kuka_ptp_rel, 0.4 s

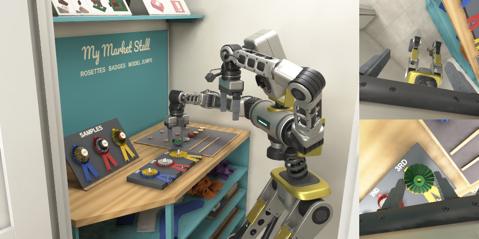R joints 84 65 -71 111 -88 103 117, 404 -302 951, 1 -1 -100, -95 -31 0, 58. L joints 154 34 -110 100 143 -101 61, 314 135 1191, 0 0 -100, 0 -100 0, 110. Torso joints 347. Base. Camera 789 1346 1533, -23 -93 -27, -97 24 0

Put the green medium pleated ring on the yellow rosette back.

R: PTP_REL {A1 -0.94, A2 -3.73, A3 -1.31, A4 1.96, A5 -1.08, A6 -1.56, A7 5.47}
R: GRIP(57.5)
L: PTP_REL {A1 -0.03, A2 0.08, A3 -0.03, A4 0.14, A5 -0.05, A6 0.09, A7 0.02}
